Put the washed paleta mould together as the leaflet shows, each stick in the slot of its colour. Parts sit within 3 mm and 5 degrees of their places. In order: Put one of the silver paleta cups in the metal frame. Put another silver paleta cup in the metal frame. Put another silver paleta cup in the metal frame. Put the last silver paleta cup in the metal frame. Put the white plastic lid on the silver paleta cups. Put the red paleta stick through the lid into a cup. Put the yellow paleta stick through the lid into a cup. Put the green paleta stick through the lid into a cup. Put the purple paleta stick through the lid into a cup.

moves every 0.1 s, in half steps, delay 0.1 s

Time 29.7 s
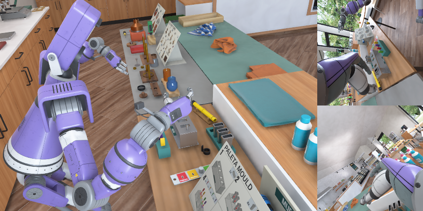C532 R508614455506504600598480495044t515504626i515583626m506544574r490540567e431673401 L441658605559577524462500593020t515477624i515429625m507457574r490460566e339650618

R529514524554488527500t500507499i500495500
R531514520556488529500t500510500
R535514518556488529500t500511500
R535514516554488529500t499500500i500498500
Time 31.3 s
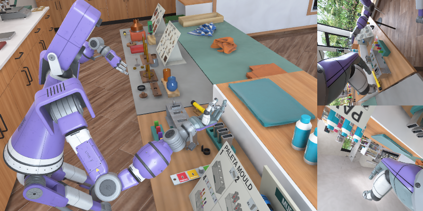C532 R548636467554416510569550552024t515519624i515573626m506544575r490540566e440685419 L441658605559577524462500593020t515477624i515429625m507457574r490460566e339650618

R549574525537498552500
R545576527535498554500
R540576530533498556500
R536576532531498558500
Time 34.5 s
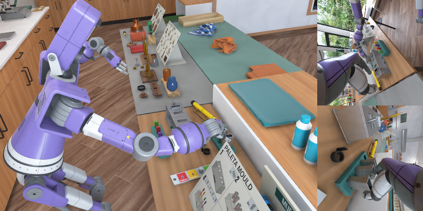C532 R565707506568572515477500597024t515520624i515573626m506544575r490540566e474664445 L441658605559577524462500593020t515477624i515429625m507457574r490460566e340650618

R500500500t500505500i500494500
Rt500504500
Rt500504500
Rt500502500i500495499m500500499
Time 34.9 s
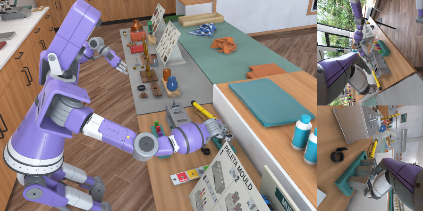C532 R565707506568572515477500597015t515525624i516567626m506544575r490540566e474664445 L441658605559577524462500593020t515477624i515429625m507457574r490460566e340650618

Rt500506499i500491498m500500497r500501498
Rt500507498i501490497r500500497
Rt500509498i501490498m500500497
Rt500508498i501492498m500500497r500500497
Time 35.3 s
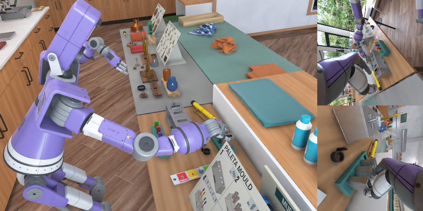C532 R565707506568572515477500597013t515526624i515564625m506544572r490540563e473664445 L441658605559577524462500593020t515477624i515429625m507457574r490460566e340650618

Rt501509498i501492498m500500497r500500497
Rt501508498m500500497
Rt501507498i501493498m500500497r500501497
R500490500i501494499m500500497
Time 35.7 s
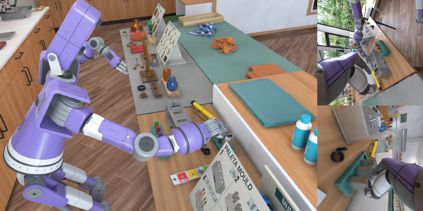C532 R565707506568572515477500597013t515526624i515564625m506544568r490540560e474664445 L441658605559577524462500593020t515477624i515429625m507457574r490460566e340650618

R500470500t500507499
R500442500m500501498r500501499
R498418502i501493498
R491402510t500505499i500494498m500501500
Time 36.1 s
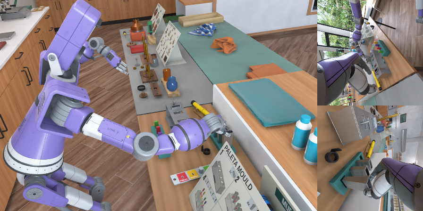C532 R565698506568572515478500597013t515526624i516565626m506544565r490542558e474662443 L441658605559577524462500593020t515477624i515429625m507457574r490460566e340650618

R481400521t500504499i500495499m500499502r500500501e509460479
R468410534t500503499i500497499m500499503r500499502
R455420547t500504499i500496499r500499503
R444442559m500500502
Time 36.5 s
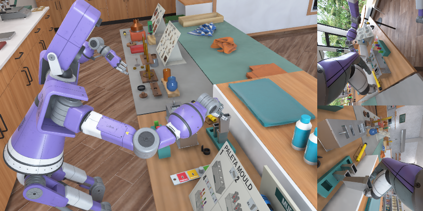C532 R559678511568572515478501597014t515526624i515565626m506544567r490541559e476655439 L441658605559577524462500593020t515477624i515429625m507457574r490460566e339650618

R436454568t500507499i501493499m500500501
R432470574m500500499r500501499
R429482576
R427492576t500505499
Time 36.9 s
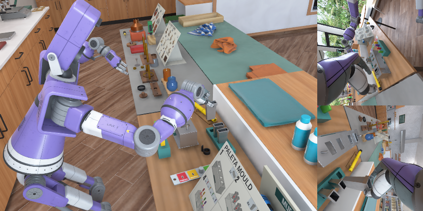C532 R547670524568572515478501597013t515526624i515565626m506544568r490541560e477653440 L441658605559577524462500593020t515477624i515429625m507457574r490460566e339650618

R425498578502502502500t500504499i501495498
R427506576t500503500i500496499m500500501r500499501
R429510576t500503499i500497499m500500502
R427516576t500505499i500496499m500500503r500499502
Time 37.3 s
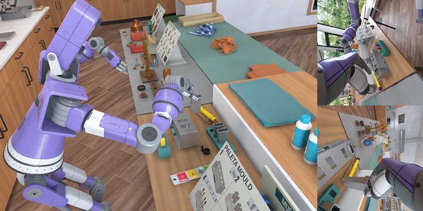C532 R532669540568572515479500598014t515525624i515565625m506544567r490542560e477656447 L441658605559577524462500593020t515477624i515429625m507457574r490460566e339650618

R430520574t500504499m500500502e499516552
R432526572
R440530565t500506499i501494499
R453534549500500500500t500507499i501493499m500501499r500501499
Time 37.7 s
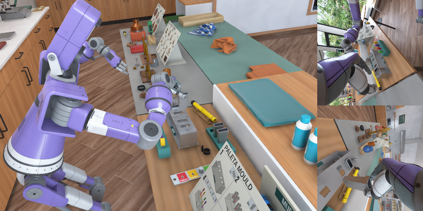C532 R517673557568572515479500598014t515526624i515565626m506543569r490541562e477660458 L441658605559577524462500593020t515477624i515429625m507457574r490460566e339650618

R474532527m500501498r500501498
R489526509t500505499i501494499
Rt500504499i501495499
Rt500503499i500496499m500500501r500499501
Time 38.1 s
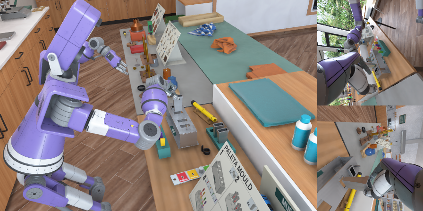C532 R510681564568572514479500598014t515526624i515565626m507544567r490542560e475665463 L441658605559577524462500593020t515477624i515429625m507457574r490460566e339650618

Rt500503499i500497499
Rt500502500m500499502r500499502
R500508500i500498499m500499503r500500502
R498522500504500498500r500500502
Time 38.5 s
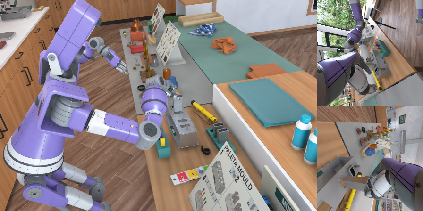C532 R510680564568572515479500598014t515525624i515565626m507544569r490541561e475665463 L441658605560577524462500593020t515477624i515429625m507457574r490460566e339650618

R496536498
R498542498t500504499i500497499
R500548500t500505499i500496499
R500554500t501506499i501495499m500501499r500500499
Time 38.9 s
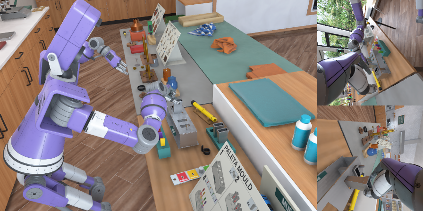C532 R509687564568572516479498598014t515525625i515565625m507543571r490541563e472669462 L441658605559577524462500593020t515477624i515429625m507457574r490460566e339650618

R498556500t500507499i501493499m500501498r500500498
R500552500t500507498m500500497r500500497
R500544500m500500497
R500534500t500504499i501494499r500501498
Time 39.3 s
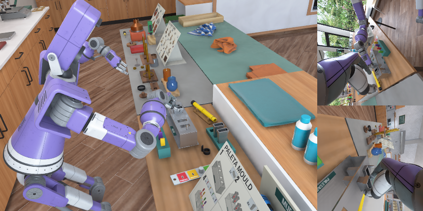C532 R509700564568572516479498598013t515526624i515565626m507544568r490541560e469673461 L441658605559577524462500593020t515477624i515429625m507457574r490460566e339650618

R500518500t500502500i500497499m500501500r500501500
R500508500t500500501i500500499m500500502r500500501
Rt500499500i500501500
Rt500499500i500502500
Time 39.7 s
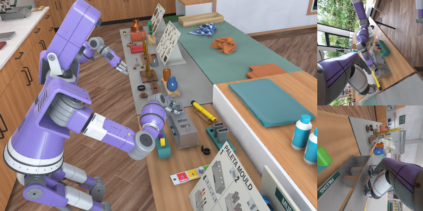C532 R509703564568571516479498598015t515525625i515566625m507544568r490541560e468675461 L441658605559577524462500593020t515477624i515429625m507457574r490460566e339650618

Rt500498499i500502500
Rt500497500i500503500
Ri500504500m500500501r500500502
Rt500499500m500500502r500499503
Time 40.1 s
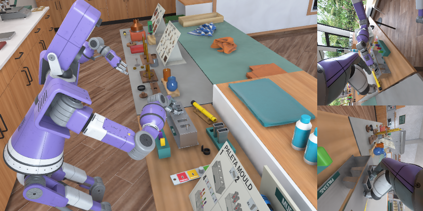C532 R509703564568571516479498598018t515523624i515569626m507544569r490541561e468675461 L441658605559577524462500593020t515477624i515429625m507457574r490460566e339650618

Rm500499503r500499504
Rm499500504
Rr500500502
Ri500499500
Rm500500501
Rr500500501
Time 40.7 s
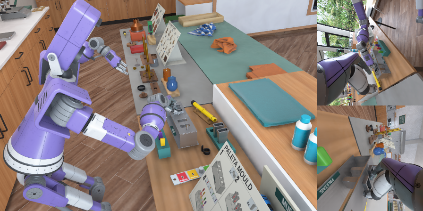C532 R509703564568571516479498598020t515523624i515571626m506543574r490540566e468675461 L441658605559577524462500593020t515477624i515429625m507457574r490460566e339650618

hold
R500490500
R500472500
R504460494
R515460487
R534464470
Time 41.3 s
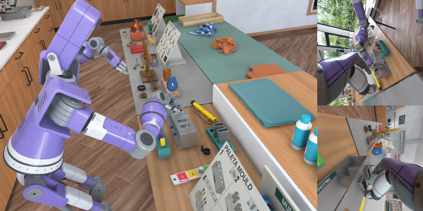C532 R510698563568571516479498598019t515523624i515571626m506543574r490540566e469674461 L441658605560577524462500593020t515477624i515429625m507457574r490460566e339650618

R557474451500498500500
R572480438t500497500i499503500
R578486432
R580490431i500502500
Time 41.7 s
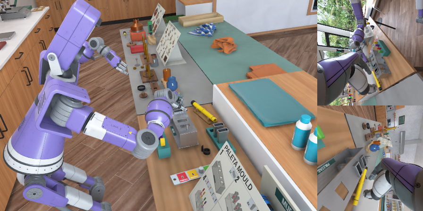C532 R520692554568571517478498598020t515522624i515571626m506543574r490540566e473668453 L441658605560577524462500593020t515477624i515429625m507457574r490460566e339650618

R580494431498500500500
R582498429
R580500429
R578504431
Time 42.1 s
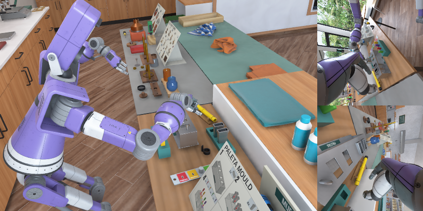C532 R535691541568571516478499598023t515520624i515573626m506543574r490540566e475661445 L441658605560577524462500593020t515477624i515429625m507457574r490460566e339650618

R578508433498498500500
R576512434
R566520442
R551526455
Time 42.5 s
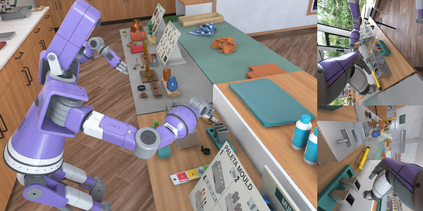C532 R554692524568572516477500597023t515520624i515573626m506543574r490540566e476658443 L441658605560577524462500593020t515477624i515429625m507457574r490460566e339650618

R529530476
R510524493
R502512498
hold
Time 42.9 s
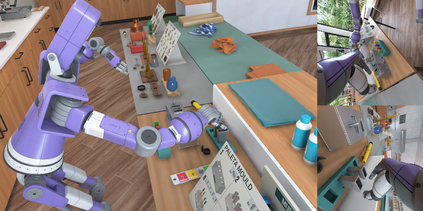C532 R562698518568572516477500597024t515520624i515573626m506543574r490540566e476659446 L441658605559577524462500593020t515477624i515429625m507457574r490460566e339650618

R500500500
hold
R500506500
R500518500
R498526502500500502500
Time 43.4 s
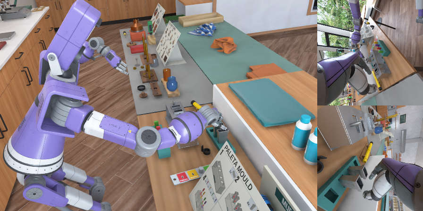C532 R562699518568572516477500597024t515520624i515573626m506543574r490540566e476659446 L441658605559577524462500593020t515477624i515429625m507457574r490460566e339650618

R500528502
R500528500
R500524500
R500518500
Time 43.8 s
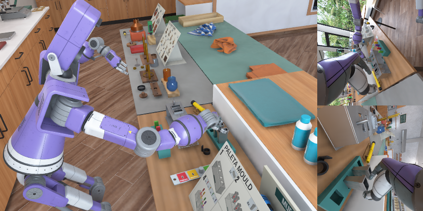C532 R562704518567572516477500597024t515520624i515573626m506543574r490540566e475662448 L441658605559577524462500593020t515477624i515429625m507457574r490460566e339650618

R500508500
hold
hold
Rt501506500i500494500
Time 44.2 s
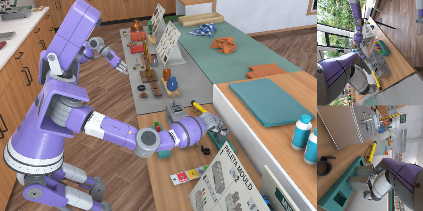C532 R562707518567572516477500597023t515520624i515573626m506543574r490540566e475663449 L441658605559577524462500593020t515477624i515429625m507457574r490460566e339650618

hold
Rt500505500i500494500
Rt500504500i500496500
Ri500495499r500500499
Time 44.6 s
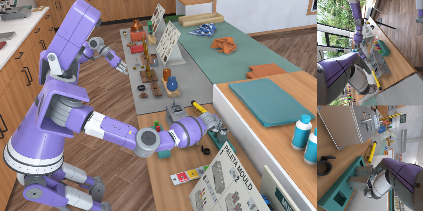C532 R562707518567572516477500597015t515525624i515568626m506543574r490540566e475663449 L441658605559577524462500593020t515477624i515429625m507457574r490460566e339650618

Rt501507498i501491497m500500497r500500497
Rt500508498i501491497
Rt501509498i501491498m500500497r500500497
Rt500509498m500500497r500500497
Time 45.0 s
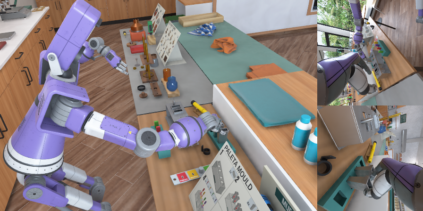C532 R562707518567572516477500597013t515526624i516565625m506543572r490540564e475663449 L441658605559577524462500593020t515477624i515429625m507457574r490460566e339650618

R500500500m500500497
Ri501492498m500500497r500500497
R500488500
R500466500t501507498i501493498m500500497r500501497e507480484
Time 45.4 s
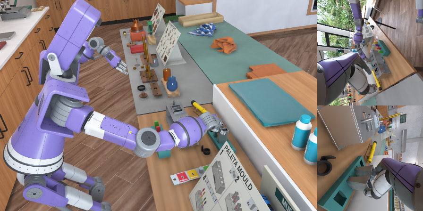C532 R562707518567572516477500597013t515526624i515565625m506544568r490540561e475663449 L441658605559577524462500593020t515477624i515429625m507457574r490460566e339650618

R498448500m500500497
R492444500t500507499
R476442497t500507499i500494499m500501498r500502499
R450438495m500501499
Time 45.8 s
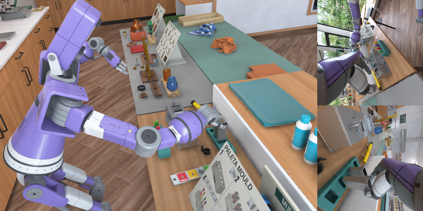C532 R560696518567572516477500597013t515526624i516565625m506544565r490541558e476658445 L441658605560577524462500593020t515477624i515429625m507457574r490460566e339650618

R426438498500500500500m500501500r500501500
R414442503t500506499
R409442515t500505499i501494499m500500501
R410446529500500502500t500504499i501495499m500500502r500499501
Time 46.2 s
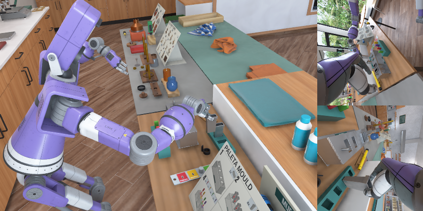C532 R545683518568572516477500597013t515527624i515566626m506545564r490543557e474655432 L441658605560577524462500593020t515477624i515429625m507457574r490460566e339650618

R409448543500502502500t500503499i501496499r500499502
R415456553m500499503r500499503
R420466565t500502499i500497499m500499503r500499503
R429478576t500506499i500495499
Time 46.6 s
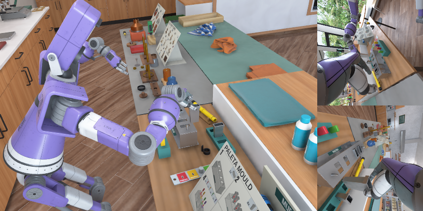C532 R526673527568572515479500598014t515526624i515566626m506544567r490541560e473653430 L441658605560577524462500593020t515477624i515429625m507457574r490460566e339650618

R441500579t500507499i500494499m500501500r500500499e517510557
R460526564m500501498r500501498
R477540543i501493498
R491544521t500505499
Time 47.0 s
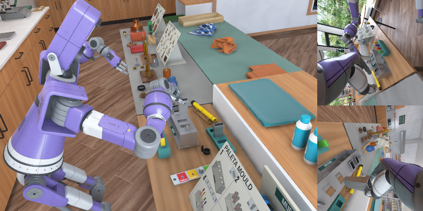C532 R514675542567572515479500598013t515527624i515566626m507544567r490542559e476655441 L441658605559577524462500593020t515477624i515429625m507457574r490460566e339650618

R498534508t500504499i501495498
R498516502i501495499m500500501
R498504500t500507499i501494499
Rm500500499
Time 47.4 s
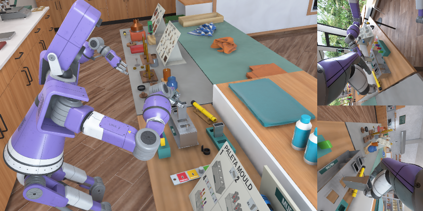C532 R514680544567572515478500598014t515526624i515565625m507544567r490542559e475659443 L441658605559577524462500593020t515477624i515429625m507457574r490460566e339650618

hold
R500508500502502498500r500500499
R500522500502502496500t500505499i500494499
R500534500502500496500t500504499i500496499m500500501r500500501
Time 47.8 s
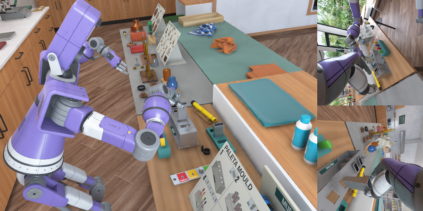C532 R514682544568572515479500598013t515527624i515566626m507544566r490542559e475660443 L441658605559577524462500593020t515477624i515429625m507457574r490460566e339650618

R500542500t500503499m500500502
R500550500t500502499i501497499m500500503r500499503
R498554500m500500503
R498556500t500505499i501495499r500499502
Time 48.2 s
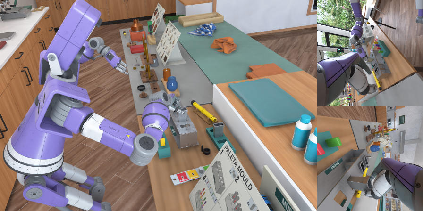C532 R514691544569571516479499598014t515526624i515566625m507544568r490541561e473664442 L441658605559577524462500593020t515477624i515429625m507457574r490460566e339650618

R500552500t500507499i500494499m499500500r500500499
R500544500i500493499m500500498r500501498
R500532500
R500520500t500503499i501496499m500500499r500500499
